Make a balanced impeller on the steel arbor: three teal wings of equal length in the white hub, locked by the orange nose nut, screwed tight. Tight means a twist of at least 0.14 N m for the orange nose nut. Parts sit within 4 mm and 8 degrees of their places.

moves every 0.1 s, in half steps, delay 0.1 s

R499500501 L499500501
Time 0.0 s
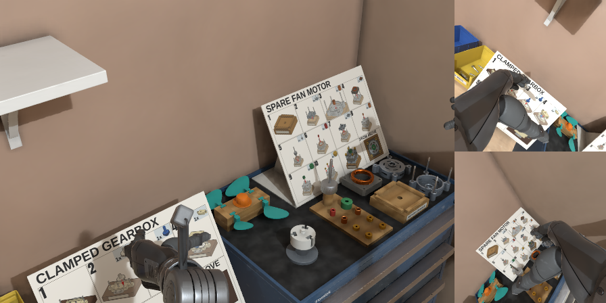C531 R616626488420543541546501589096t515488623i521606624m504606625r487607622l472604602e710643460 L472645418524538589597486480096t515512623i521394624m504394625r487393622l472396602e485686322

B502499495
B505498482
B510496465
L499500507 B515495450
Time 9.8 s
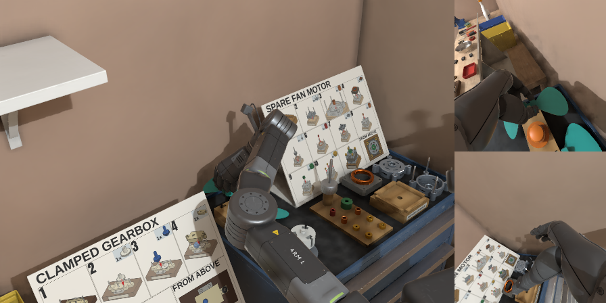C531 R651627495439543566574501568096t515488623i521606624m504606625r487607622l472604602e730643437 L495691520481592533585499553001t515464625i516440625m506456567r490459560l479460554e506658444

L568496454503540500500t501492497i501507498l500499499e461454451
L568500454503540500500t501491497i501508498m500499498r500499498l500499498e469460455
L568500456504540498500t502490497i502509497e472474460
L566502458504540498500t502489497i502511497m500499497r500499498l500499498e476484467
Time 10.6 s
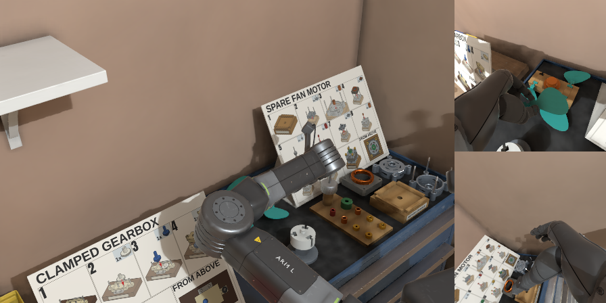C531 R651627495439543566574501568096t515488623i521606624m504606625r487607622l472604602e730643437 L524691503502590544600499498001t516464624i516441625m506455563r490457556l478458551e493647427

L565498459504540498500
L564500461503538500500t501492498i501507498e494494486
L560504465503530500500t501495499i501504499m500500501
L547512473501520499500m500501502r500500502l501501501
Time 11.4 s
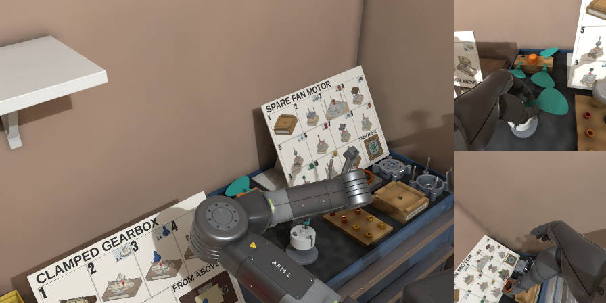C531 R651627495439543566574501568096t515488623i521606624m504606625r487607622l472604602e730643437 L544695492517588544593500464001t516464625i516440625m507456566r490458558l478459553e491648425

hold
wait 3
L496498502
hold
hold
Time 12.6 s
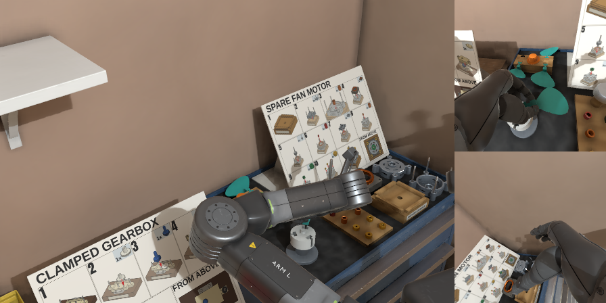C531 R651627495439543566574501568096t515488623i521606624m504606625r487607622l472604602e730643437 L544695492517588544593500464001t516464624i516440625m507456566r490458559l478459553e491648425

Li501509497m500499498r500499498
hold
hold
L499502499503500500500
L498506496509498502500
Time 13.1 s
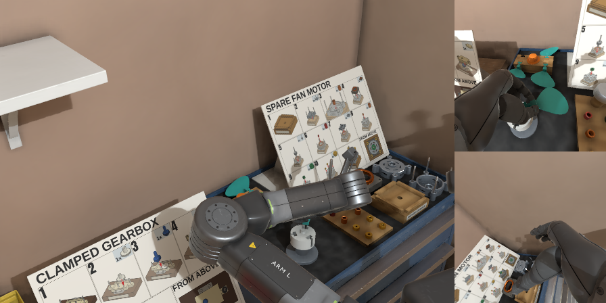C531 R651627495439543566574501568096t515488623i521606624m504606625r487607622l472604602e730643437 L544695492517588544593500464001t516464624i516441625m507455563r490457557l478458551e491648425

L497510494513498504500
L498508496
L499508499
L499508499
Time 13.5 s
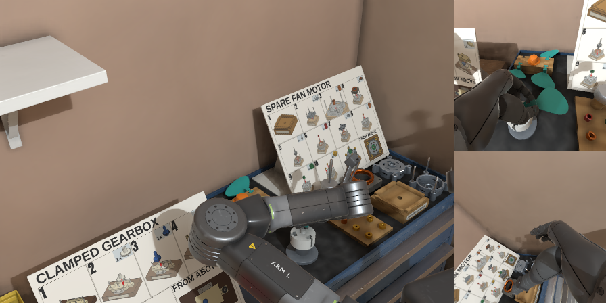C531 R651627495439543566574501568096t515488623i521606624m504606625r487607622l472604602e730643437 L543697492515586549594504465001t516464624i516441625m507455563r490457557l478458551e490649425

L497508500
L497506500499500501500
L497508500
L500508500496500502500
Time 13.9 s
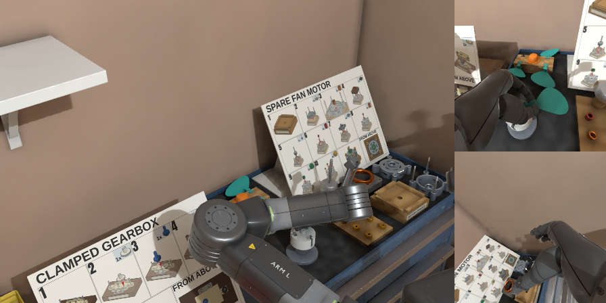C531 R651627495439543566574501568096t515488623i521606624m504606625r487607622l472604602e730643437 L543698492514586549594504465001t516464624i516441625m507455563r490457557l478458551e490650426

L500510500494500500500
L500510500493500502500e506494505
L499510501494500503500
L499508501496500502500
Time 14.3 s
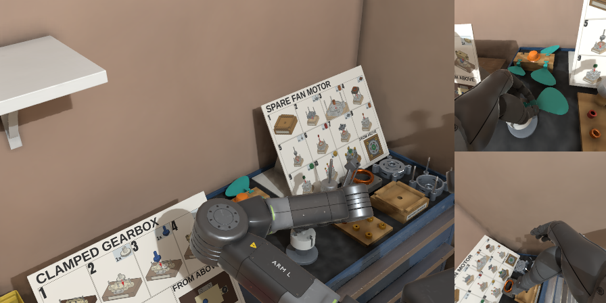C531 R651627495439543566574501568096t515488623i521606624m504606625r487607622l472604602e730643437 L544701492514588546594504465001t516464624i516441625m507455563r490457557l478458551e491650427

L497510500496500502500
L497510500496500502500
L497510500
hold
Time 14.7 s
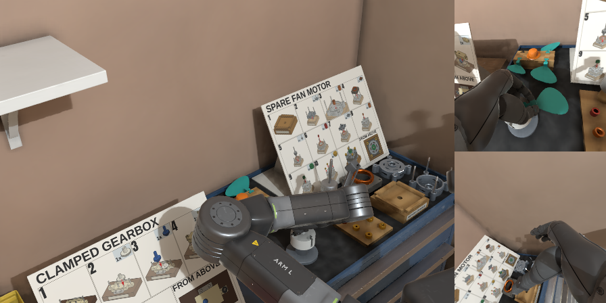C531 R651627495439543566574501568096t515488623i521606624m504606625r487607622l472604602e730643437 L543703492512589543594504465001t516464624i516441625m507455563r490457557l478458551e492650428

hold
L499500499t501492498i501508498r500500499
Lt500496499i500504499
Lt500501500i500499500r500500501
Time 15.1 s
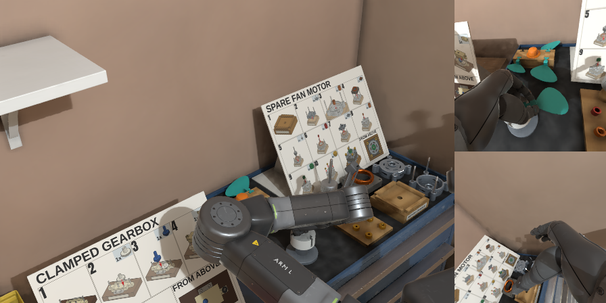C531 R651627495439543566574501568096t515488623i521606624m504606625r487607622l472604602e730643437 L543704492512590543594504465001t516464624i516441625m507455563r490457556l478458551e492651428

L499498499t500501500r500500501
Lt500502500i500498500
L499496499t500502500i500498500
L497494500t500504500i499496500
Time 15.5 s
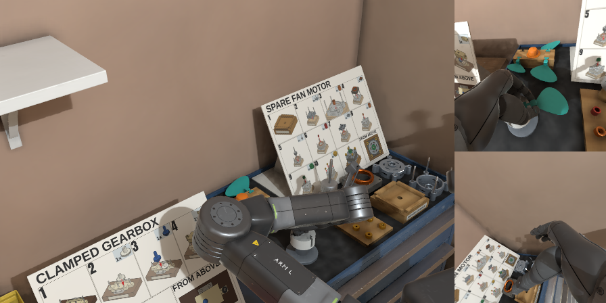C531 R651627495439543566574501568096t515488623i521606624m504606625r487607622l472604602e730643437 L544704492512590543594504465004t516466625i516439625m507455563r490457557l478458551e492651428

L497488500t500510500i500491500m500502503r500502503l501502502
L497474500t500510500m500501503r500501504l500501503
L497460503499502501500i500494500m500501507r500502506l501502506
L490460510499514507500t499504500m500501507
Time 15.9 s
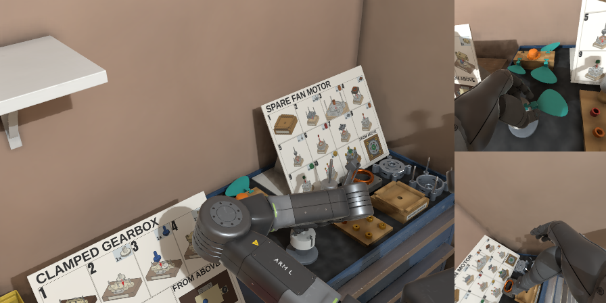C531 R651627495439543566574501568096t515488623i521606624m504606625r487607622l472604602e730643437 L543701492512590543594504465015t516474625i515431625m507456565r490458559l478460553e492650428

L485470519498526514500m500500506r500501505l500500503
L484482520498532517500m500500504r500500502l500500502e486490476
L482492519496534519500r500500502l500500502e488494478
L485496519496534519500e486498479
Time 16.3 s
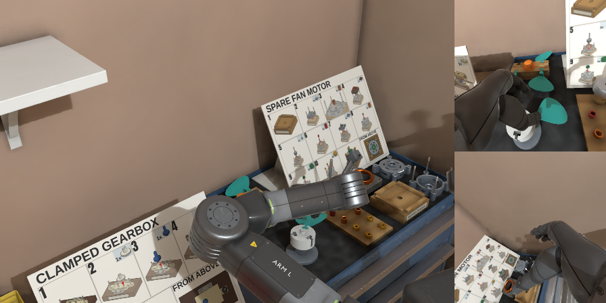C531 R651627495439543566574501568096t515488623i521606624m504606625r487607622l472604602e730643437 L541695495511591540587511451020t515478625i515429625m507457572r490460565l478460558e491647424

L485498519498534517500
L487498518498534517500m499500501
L485498516498534517500
L487500518496534519500
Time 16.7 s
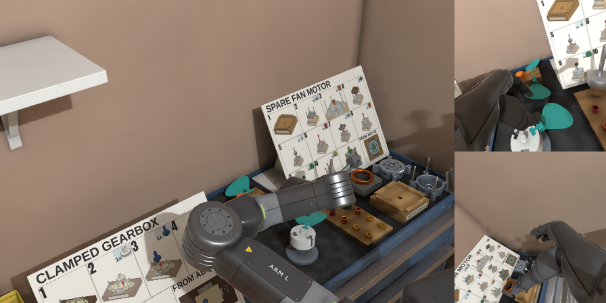C531 R651627495439543566574501568096t515488623i521606624m504606625r487607622l472604602e730643437 L539694499508593535570520431020t515478625i515429625m507457574r490459566l479460559e488648420

L485500519496534519500
L487502518495534517500
L487500518498534517500e489502482
L487500518498534517500e491500483
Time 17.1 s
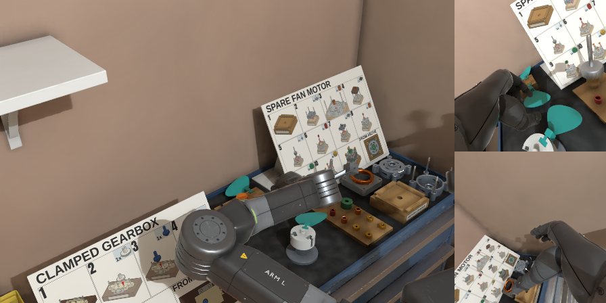C531 R651627495439543566574501568096t515488623i521606624m504606625r487607622l472604602e730643437 L536695503503595531548525416020t515478625i515429625m506457574r490459566l479460559e485649416

L487500518498534517500e492504488
L487502518496534519500e491502486
L487502518496536519500
L487502518496536519500
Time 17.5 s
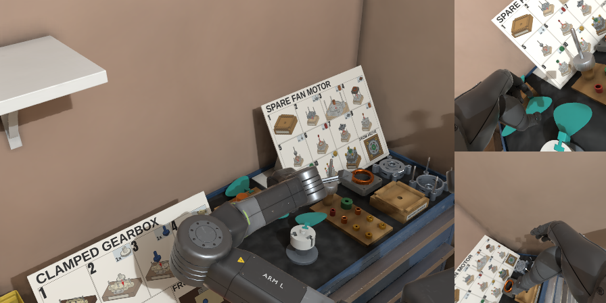C531 R651627495439543566574501568096t515488623i521606624m504606625r487607622l472604602e730643437 L533695506498596528523528407020t515478625i515429625m506457574r490459566l479460559e483649414

L487500518498534517500
L487502518498534517500
L487502518498534517500
L487504518496534519500
